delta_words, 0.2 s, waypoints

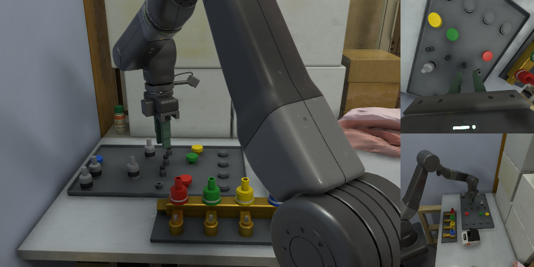R -98 371 826, 1 100 -1, 48 -1 -88, 26. Base. Camera 1228, 0 39 92, 100 1 0

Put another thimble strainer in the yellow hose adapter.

R left 9 down 21 away 6 tipaway 0 B500500500
